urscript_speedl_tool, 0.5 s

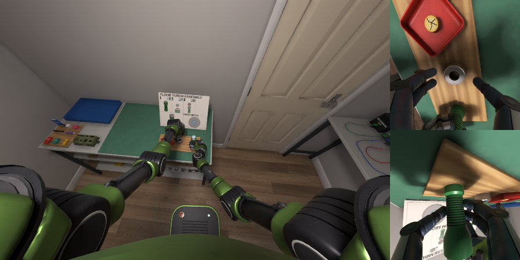R -7 911 517, -40 54 74, -88 0 -48, 24, tips 0 -21 145, 12 21 146, -12 19 146. L -121 916 556, -6 99 -13, 40 14 90, 67, tips 0 42 145, 12 -41 146, -12 -42 147. Camera 965, 0 82 57, 100 0 0

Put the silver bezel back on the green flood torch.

speedl(in_tool([0.000, 0.000, 0.000, 0.00, 0.00, 0.00]), a=5) # right
rq_move(236) # right
set_thumb([0.000, 0.000, 0.000]) # right
set_index([0.000, 0.000, 0.000]) # right
set_middle([0.000, 0.000, 0.000]) # right
speedl(in_tool([0.002, 0.004, 0.043, 0.00, 0.00, 0.00]), a=5) # left
rq_move(146) # left
set_thumb([0.000, -0.017, 0.000]) # left
set_index([0.000, 0.014, 0.000]) # left
set_middle([0.000, 0.014, 0.000]) # left
